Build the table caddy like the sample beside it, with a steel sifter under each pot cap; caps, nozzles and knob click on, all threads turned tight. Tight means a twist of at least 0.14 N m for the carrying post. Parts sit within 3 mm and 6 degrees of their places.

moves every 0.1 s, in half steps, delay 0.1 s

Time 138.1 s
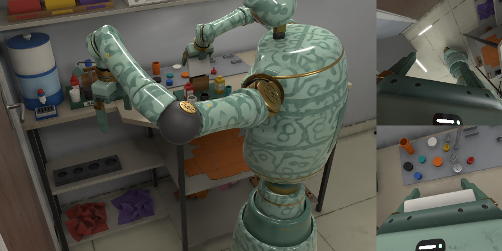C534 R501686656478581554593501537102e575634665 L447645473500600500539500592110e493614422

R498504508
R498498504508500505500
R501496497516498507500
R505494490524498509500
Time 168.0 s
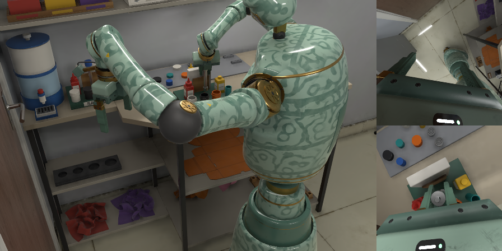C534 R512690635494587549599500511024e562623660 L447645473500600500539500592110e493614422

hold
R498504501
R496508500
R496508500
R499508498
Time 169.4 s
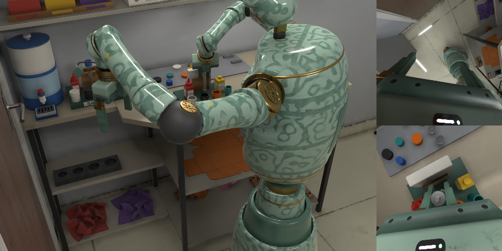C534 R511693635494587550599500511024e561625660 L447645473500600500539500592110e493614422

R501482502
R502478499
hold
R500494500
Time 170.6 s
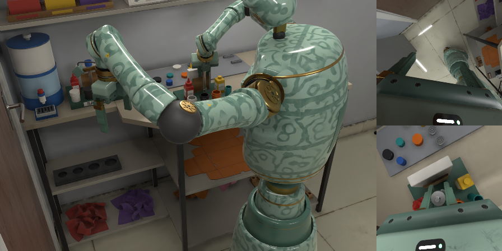C534 R510692635494587549599500511024e561625659 L447645473500600500539500592110e493614422

R502506499
R502504499
R502502499
hold
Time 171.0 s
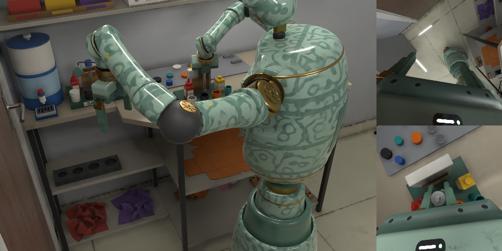C534 R510694635494587549599500511024e561626659 L447645473500600500539500592110e493614422

hold
R500502500
R501504502500500500510
hold
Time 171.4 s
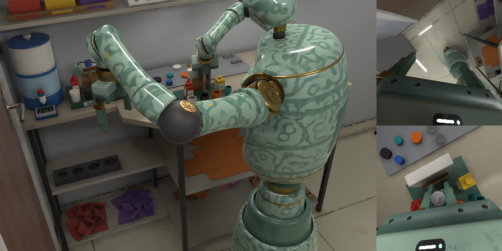C534 R510695635494587549599500511025e560626659 L447645473500600500539500592110e493614422

R502500499
hold
hold
R502500499494500499500
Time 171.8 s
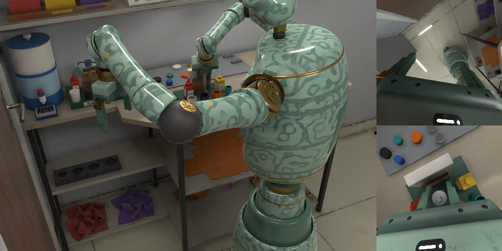C534 R510695635494587549599500511034e560626659 L447645473500600500539500592110e493614422

R502502496486500499500
R502502492475500497500
R503504489469500496500
R503502489465500496500
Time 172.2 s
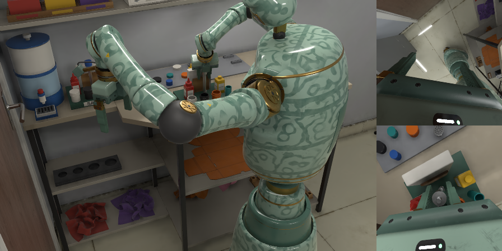C534 R511695634496592538599500511034e564628661 L447645473500600500539500592110e493614422

R504502488462502495500
R503500486462502495500
R502500487466500498500
R503498489471500499500
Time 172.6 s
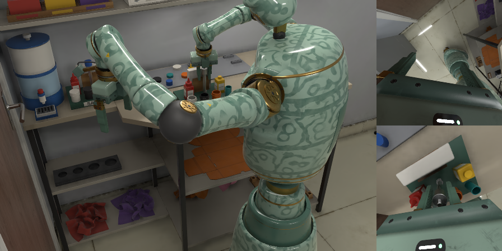C534 R511695631499599512599499511034e571631664 L447645473500600500539500592110e493614422

R502498492478500499500
hold
hold
R500498500
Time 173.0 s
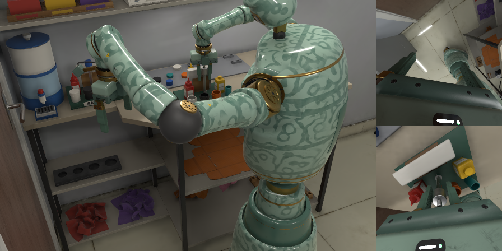C534 R511695630500600500599500511034e575632665 L447645473500600500539500592110e493614422

hold
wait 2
R502500499499494498500
R502500499497456499500
R500500500497416499500
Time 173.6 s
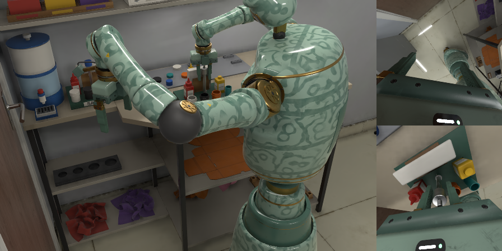C534 R511695630500600500599500516034e575632665 L447645473500600500539500592110e493614422

R501500502497394499500
R500500500497392499500
R502500499497390499500
R502500499498390501500
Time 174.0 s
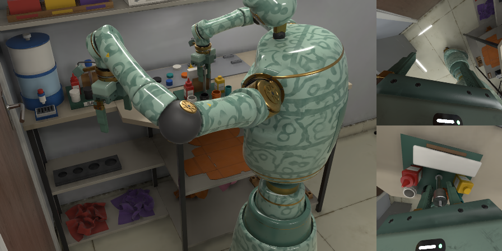C534 R511695630501600500561500579034e575636665 L447645473500600500539500592110e493614422

R500498500497390499500
R501498502497390499500e503510501
R500500500497392499500
R502500499497392499500
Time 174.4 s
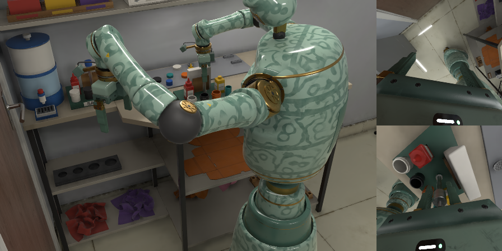C534 R511695630500600500486500599034e575639665 L447645473500600500539500592110e493614422

R502500499497390499500
R500498500497396499500
R500498500498434501500
hold
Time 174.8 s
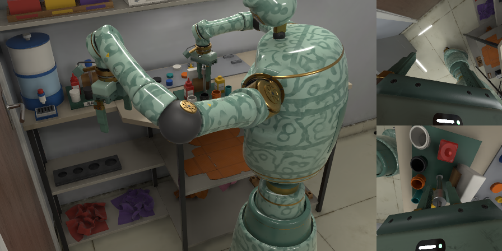C534 R511695630500600500423500563034e575642665 L447645473500600500539500592110e493614422

hold
R500500500500500500466
hold
hold
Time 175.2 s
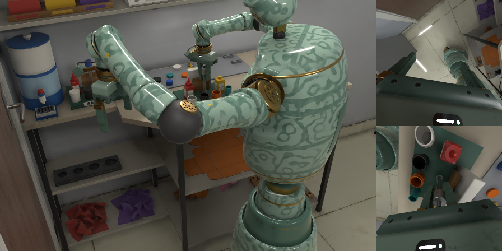C534 R511695630500600500420500559024e576643665 L447645473500600500539500592110e493614422

hold
R500500500500504500500
R500502500500516500500
R502506499502534499500
R502506499502568499500
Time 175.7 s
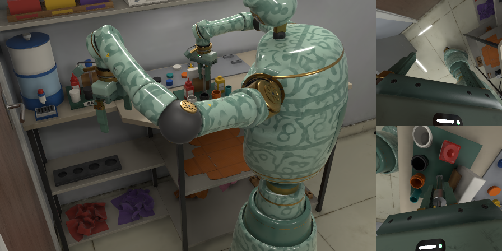C534 R511695630500600500424500566024e576643665 L447645473500600500539500592110e493614422

R502506499502596499500
R502506499503610501500
R502506499503612501500e501480502
R502506499504614500500
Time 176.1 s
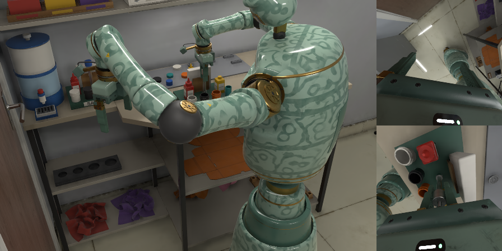C534 R511695630500600500482500598024e576641665 L447645473500600500539500592110e493614422

R502506499504614500500
R503506498504614500500
R503506498504614500500
R503506498506614499500
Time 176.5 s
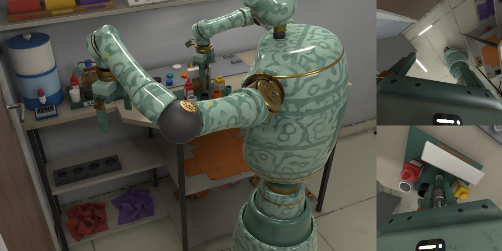C534 R511695630499600499560501580024e576637665 L447645473500600500539500592110e493614422

R503506498506614499500
R502504496505614497500
R502504496505614497500
R502504496505614497500e492478498
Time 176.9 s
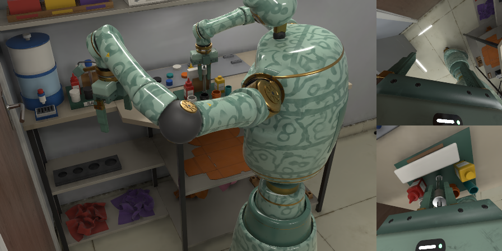C534 R511695631499600499599502512024e576634665 L447645473500600500539500592110e493614422

R502504496505614497500
R502504496502612496500
R500504496502614496500
R500504496502614496500
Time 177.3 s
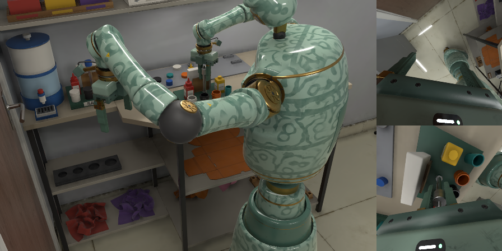C534 R511695631499600500577501436024e576630665 L447645473500600500539500592110e493614422

R500504496503614498500
R498504497503614498500
R499504498503614498500e487476494
R499504498503614498500
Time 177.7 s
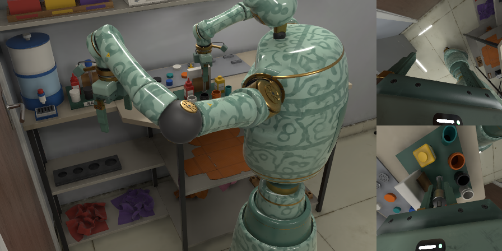C534 R511695630499600500505500400024e575627664 L447645473500600500539500592110e493614422

R499504498503614498500
R499504498503614498500
R498504501503612498500
R498504501505614497500
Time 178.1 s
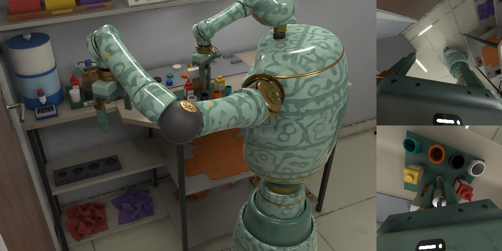C534 R511695630499600499431498427024e574623664 L447645473500600500539500592110e493614422

R498504501505614497500
R501504502505614497500
R501504502505606497500
R501504502504568495500
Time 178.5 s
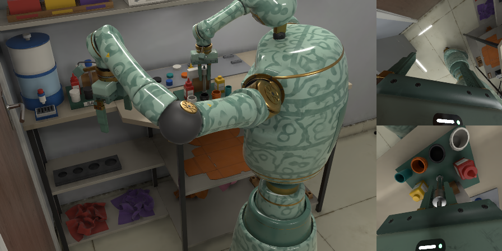C534 R511695630499600499400499499024e574619663 L447645473500600500539500592110e493614422

R503502501502528496500
hold
hold
R503502501501500497510
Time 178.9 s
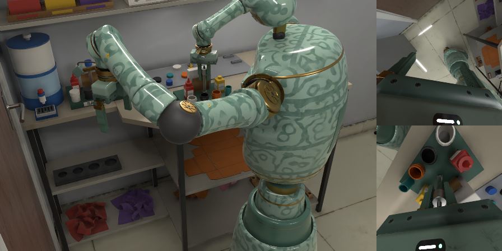C534 R511695630499600500402499520024e573617662 L447645473500600500539500592110e493614422

hold
hold
hold
R500500500501494497500
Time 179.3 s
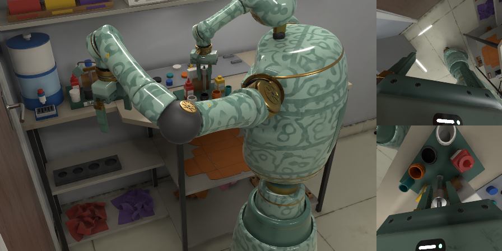C534 R511696630500600500402500520034e573617662 L447645473500600500539500592110e493614422

R500500500499456498500
R502500499497416499500
R502500499497398499500
R503500501498394501500e505514504
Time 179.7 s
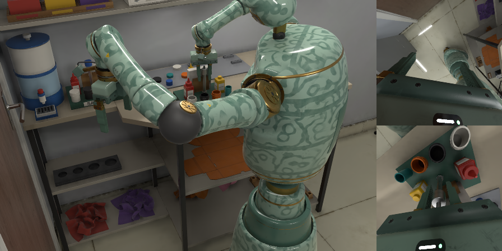C534 R511696630500600500402500481034e573619662 L447645473500600500539500592110e493614422

R500498500498392501500
R500498500497392499500
R500500500497392499500
R500500500497392499500
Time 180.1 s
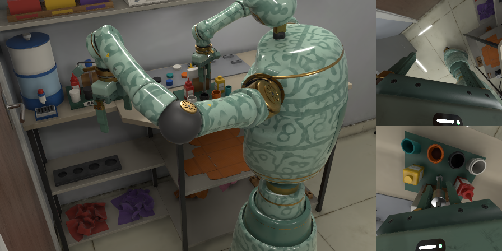C534 R511696630500600500443500418034e573623663 L447645473500600500539500592110e493614422

R500500500497392499500
R500500500497394499500
R502500499497394499500
R502500499497394499500
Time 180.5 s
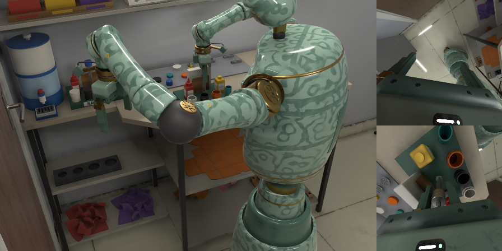C534 R511696630500600500518500402034e574627664 L447645473500600500539500592110e493614422

R502500499497392499500
R501500502497392499500
R500498500497392499500e504508502
R500498500498392501500
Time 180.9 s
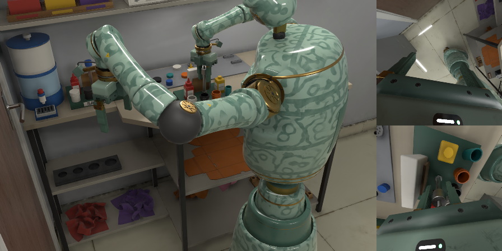C534 R511696630501600500582499442034e575631665 L447645473500600500539500592110e493614422

R502500499498392501500
R502502499497394499500
R500500500497392499500
R500498500497394499500
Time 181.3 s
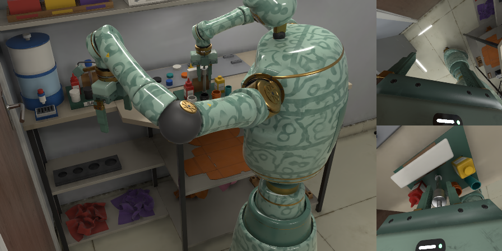C534 R511696630500600500599500516034e575633665 L447645473500600500539500592110e493614422

R500498500497392499500
R500500500497392499500
R502500499497392499500
R502500499498394501500e503508501
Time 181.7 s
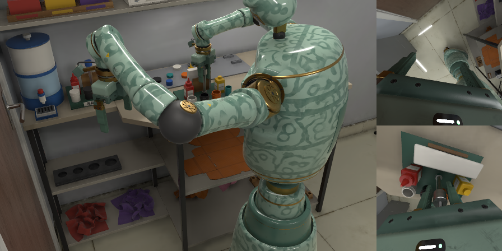C534 R511696630501600500558500581034e575637665 L447645473500600500539500592110e493614422

R500498500498394501500
R500498500497392499500
R500500500497392499500
R500500500497392499500
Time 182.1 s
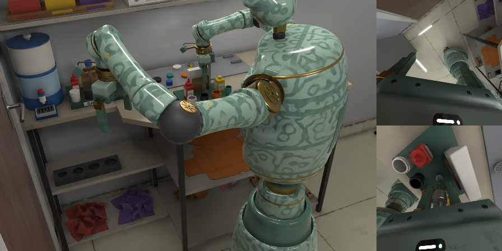C534 R511696630500600500484500599034e575639665 L447645473500600500539500592110e493614422

R502500499497392499500
R502500499497400499500
R502500499499436498500
hold
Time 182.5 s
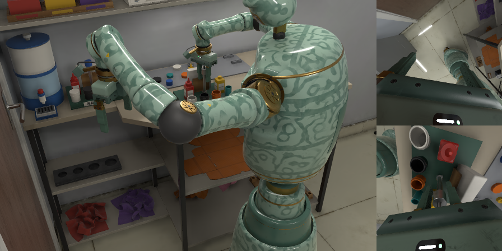C534 R511696630500600500423500563034e575643665 L447645473500600500539500592110e493614422

R500498500500496500500
R500498500500500500466
hold
hold
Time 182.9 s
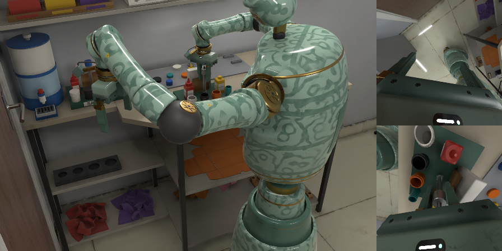C534 R511696630501600500420500560024e575643665 L447645473500600500539500592110e493614422

hold
R500500500500508500500
R500500500501544502500
R500500500501582502500
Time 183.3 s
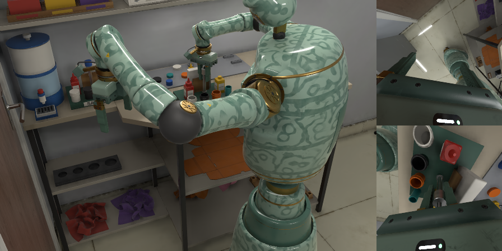C534 R511696630500600500423500564024e575643665 L447645473500600500539500592110e493614422

R502500499503602501500
R503500501503606501500
R502500499503608501500e501478502
R502500499504608500500
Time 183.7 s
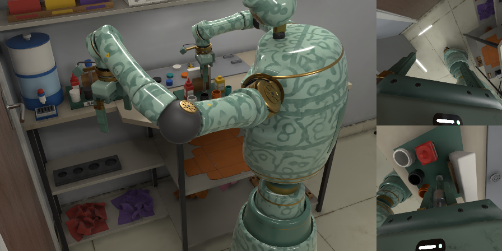C534 R511696630500600499485501599024e575641665 L447645473500600500539500592110e493614422

R502500499504608500500
R502498499504608500500
R503498498506608499500
R503498498506608499500
